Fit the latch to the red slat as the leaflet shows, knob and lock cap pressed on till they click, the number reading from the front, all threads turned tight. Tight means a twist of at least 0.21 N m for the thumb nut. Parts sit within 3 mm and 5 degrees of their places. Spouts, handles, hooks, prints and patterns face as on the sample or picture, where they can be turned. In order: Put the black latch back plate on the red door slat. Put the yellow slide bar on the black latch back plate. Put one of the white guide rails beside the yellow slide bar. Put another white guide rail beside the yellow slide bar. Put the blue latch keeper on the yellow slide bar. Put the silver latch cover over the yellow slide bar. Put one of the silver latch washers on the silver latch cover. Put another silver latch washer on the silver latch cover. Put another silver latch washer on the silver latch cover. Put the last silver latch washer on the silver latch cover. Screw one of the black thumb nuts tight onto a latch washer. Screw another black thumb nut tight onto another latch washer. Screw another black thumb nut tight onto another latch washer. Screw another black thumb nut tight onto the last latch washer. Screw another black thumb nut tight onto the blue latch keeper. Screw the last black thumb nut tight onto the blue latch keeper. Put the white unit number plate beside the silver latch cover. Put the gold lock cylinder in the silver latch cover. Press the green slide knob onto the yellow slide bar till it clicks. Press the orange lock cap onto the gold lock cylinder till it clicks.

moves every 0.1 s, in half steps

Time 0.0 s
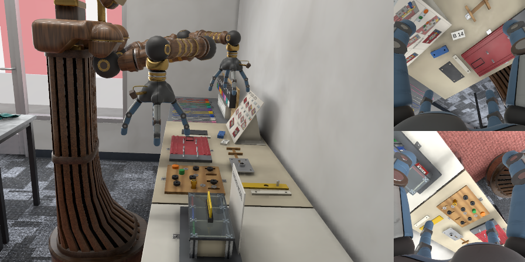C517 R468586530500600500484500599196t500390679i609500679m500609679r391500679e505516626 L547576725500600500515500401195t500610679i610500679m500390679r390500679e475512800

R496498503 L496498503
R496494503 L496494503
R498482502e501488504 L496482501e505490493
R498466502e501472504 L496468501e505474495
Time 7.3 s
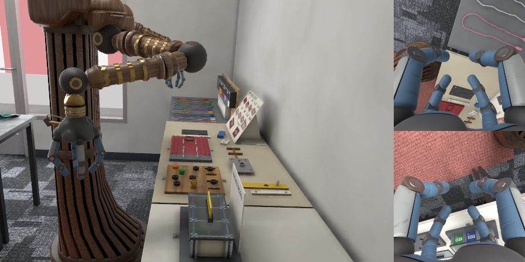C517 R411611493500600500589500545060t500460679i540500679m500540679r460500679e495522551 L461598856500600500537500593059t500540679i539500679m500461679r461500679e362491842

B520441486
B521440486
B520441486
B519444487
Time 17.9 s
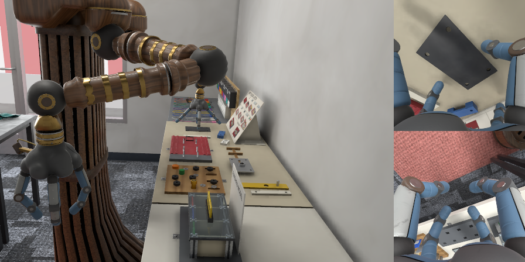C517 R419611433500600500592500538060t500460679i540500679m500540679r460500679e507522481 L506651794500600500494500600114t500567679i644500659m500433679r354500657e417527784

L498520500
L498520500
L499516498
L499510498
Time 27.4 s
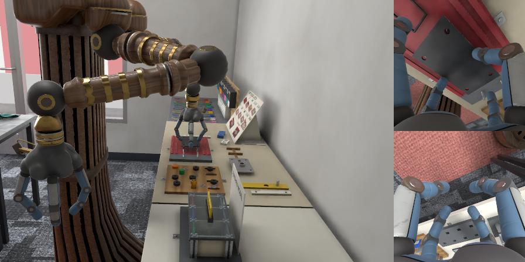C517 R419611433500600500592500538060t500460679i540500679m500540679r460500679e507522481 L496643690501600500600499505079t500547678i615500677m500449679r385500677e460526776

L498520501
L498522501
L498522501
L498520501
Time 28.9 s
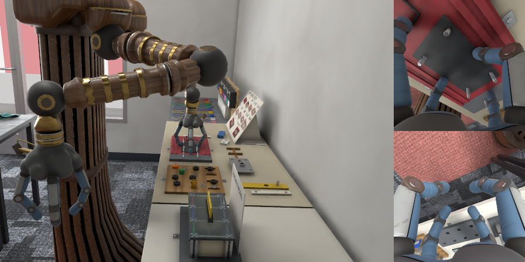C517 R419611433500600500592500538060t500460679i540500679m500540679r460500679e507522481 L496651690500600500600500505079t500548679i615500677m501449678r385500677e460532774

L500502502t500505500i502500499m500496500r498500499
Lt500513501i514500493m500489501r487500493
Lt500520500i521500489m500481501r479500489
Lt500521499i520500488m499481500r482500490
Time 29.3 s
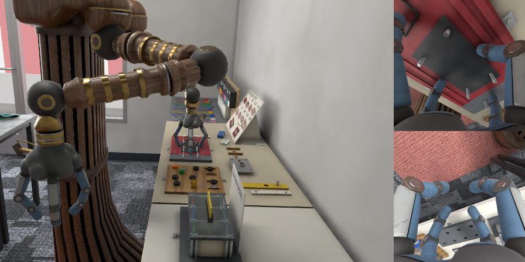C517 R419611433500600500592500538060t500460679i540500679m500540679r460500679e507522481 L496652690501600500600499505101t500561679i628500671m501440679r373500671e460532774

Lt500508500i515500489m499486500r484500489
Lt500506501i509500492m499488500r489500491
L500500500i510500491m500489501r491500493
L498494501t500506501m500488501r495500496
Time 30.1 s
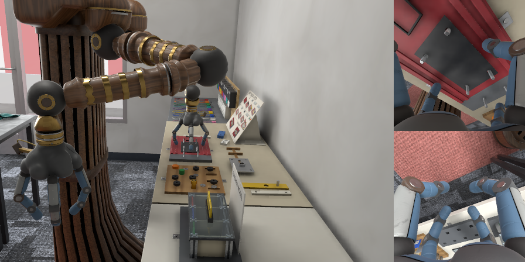C517 R419611433500600500592500538060t500460679i540500679m500540679r460500679e507522481 L496648690501600500600499505125t500570679i646500658m500425679r355500658e460530775

hold
Lt500499500i501500499
hold
Li501500499
Lt500508502i495500504m500492502r506500505
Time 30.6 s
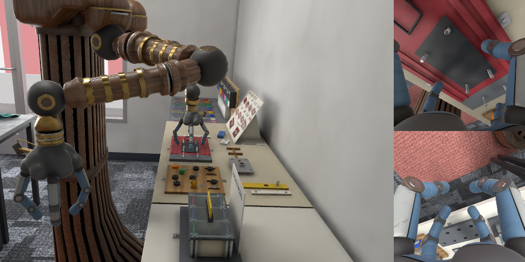C517 R419611433500600500592500538060t500460679i540500679m500540679r460500679e507522481 L496648690501600500600499505116t500568679i644500659m500432679r355500658e461529775

Lt500521503i483500512m500478503r518500513
Lt500534501i473500516m500466501r529500518
Lt500529498i474500512m500468497r529500515
Lt500520497i483500506r519500509
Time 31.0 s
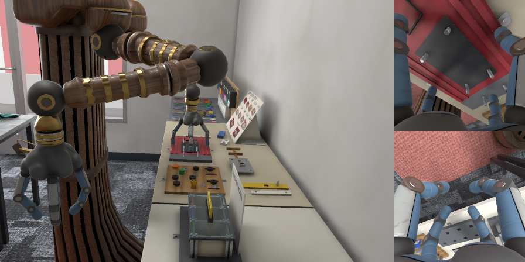C517 R419611433500600500592500538060t500460679i540500679m500540679r460500679e507522481 L496648690501600500600499505181t500601681i616500677m500400681r381500675e461529775

Lt500511498m500491498
hold
Lt500501499
L498496500t500490500i495500500m500504500r505500500
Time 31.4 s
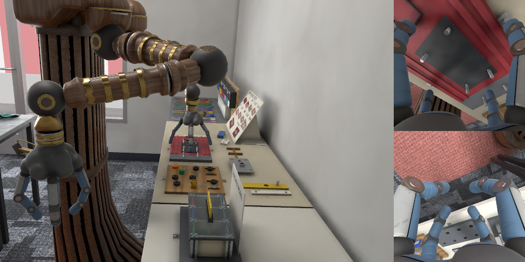C517 R419611433500600500592500538060t500460679i540500679m500540679r460500679e507522481 L496648690501600500600499505195t500611679i610500679m500391679r390500679e461529775

L503484497500498500500t500487500i490500500m500510500r510500500
L511474490500496500500t500489500i488500500m500511500r512500500
L525472475500496500500t500492500i488500500m500511500r511500500
L538476458500494500500t500495500i488500500m500511500r511500500
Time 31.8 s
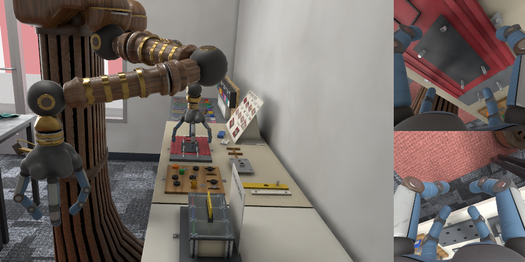C517 R419611433500600500592500538060t500460679i540500679m500540679r460500679e507522481 L499643687501600500600499508174t500596679i596500679m500403679r403500679e464528774

L554484444500490500500t500495500i488500500m500511500r511500500
L565490432500488500500t500495500i488500500m500511500r511500500
L573494424500486500500t500493500i488500500m500511500r511500500
L576494420500484500500t500493500i488500500m500511500r511500500
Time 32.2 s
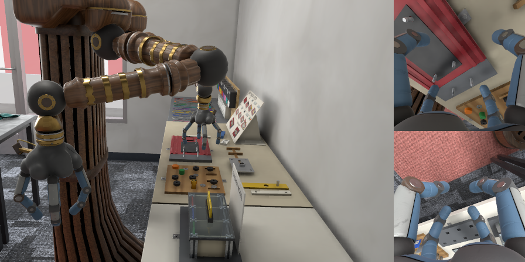C517 R419611433500600500592500538060t500460679i540500679m500540679r460500679e507522481 L511641674500600500599500515155t500590679i583500679m500415679r415500679e480533763

L576494420499482498500t500492500i488500500m500511500r511500500
L576494420499482498500t500492500i488500500m500511500r512500500
L576496422500482498500t500491500i488500500m500511500r512500500
L576496420499482498500t500491500i488500500m500512500r512500500
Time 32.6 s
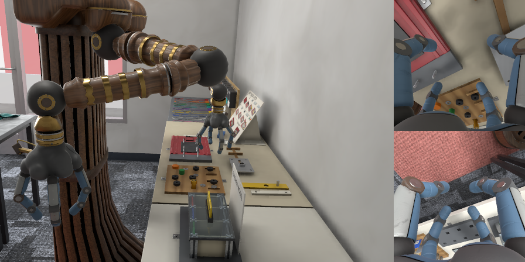C517 R419611433500600500592500538060t500460679i540500679m500540679r460500679e507522481 L531640654500600501595500531129t500579679i567500679m500430679r431500679e496539747

L576494420499482498500t500491500i488500500m500512500r512500500
L576494420499482498500t500490500i488500500m500512500r512500500
L576496422499480498500t500489500i488500500m500513500r512500500
L576496422500480498500t500488500i488500500m500513500r513500500
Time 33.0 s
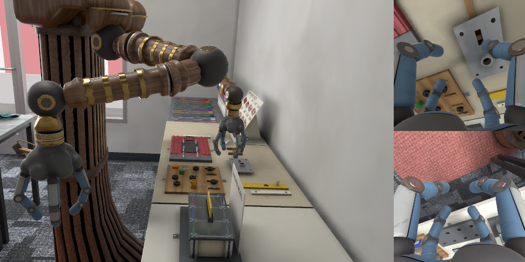C517 R419611433500600500592500538060t500460679i540500679m500540679r460500679e507522481 L548639636500600500590500544101t500566679i552500679m500445679r445500679e508543729

L576494422500482498500t500487500i488500500m500513500r513500500
L576494422499482498500t500487500i488500500m500513500r513500500
L578494423499482498500t500487500i488500500m500513500r513500500
L578494423499482498500t500487500i487500500m500513500r513500500
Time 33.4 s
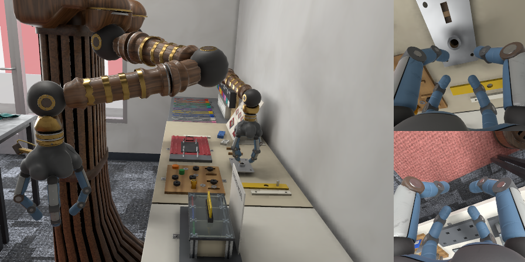C517 R419611433500600500592500538060t500460679i540500679m500540679r460500679e507522481 L565638618499600501582501557069t500549679i538500679m500460680r461500679e518544708

L578494423499482498500t500487499i487500499m500514499r513500499
L576494422499482496500t500486499i494500499m500507499r507500499
L576494422499484496500t500487500i494500500m500507500r506500500
L572496428499486496500t500488500m500504500r504500500
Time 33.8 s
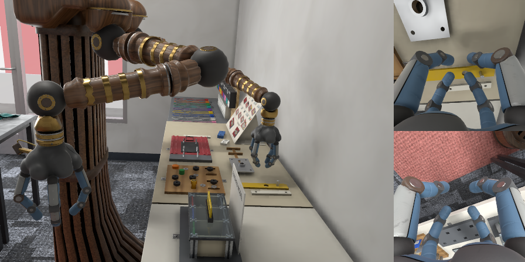C517 R419611433500600500592500538060t500460679i540500679m500540679r460500679e507522481 L582638600499600500574501567040t500532679i527500679m500472679r472500679e524544683

L566502436499488496500t500495498i489500496m500512496r511500496
L557508448499490496500t500500499i499500500m500502500r501500500
L540516463499492496500t500496498i494500497m500506497r506500497
L526524478501494496500t500484494i482500490m500518490r518500490
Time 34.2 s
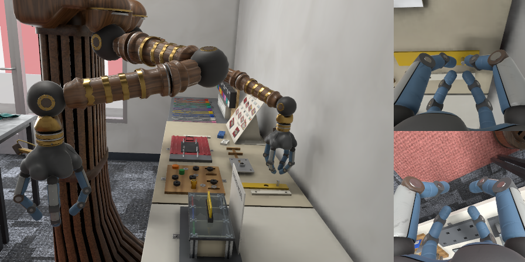C517 R419611433500600500592500538060t500460679i540500679m500540679r460500679e507521481 L595640587499600500568501573028t500526678i522500678m500479678r478500678e523544660

L512528493501496496500t500475487i469500479m500531479r532500479
L504524501t500504503i509500504m500491504r492500504
L499512504499500498500
hold
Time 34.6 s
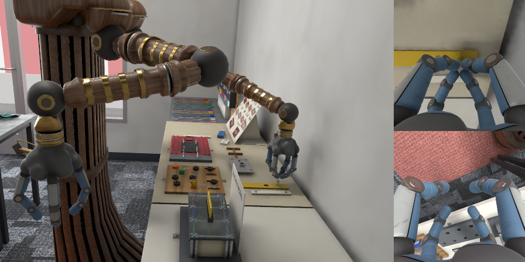C517 R419611433500600500592500538060t500460679i540500679m500540679r460500679e507521481 L597645586499600500567500574012t500518675i514501674m500486674r486501674e521546653

hold
hold
hold
hold
L497496503
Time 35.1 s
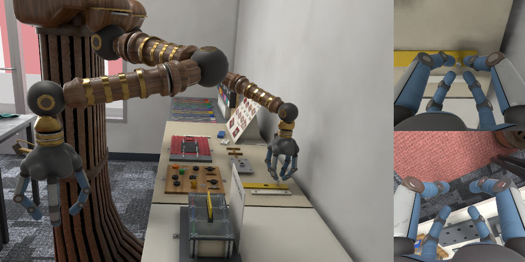C517 R419611433500600500592500538060t500460679i540500679m500540679r460500679e507521481 L597645586500600500567500574030t500525679i525500679m500475679r476500679e521546654

L495496505
hold
hold
hold
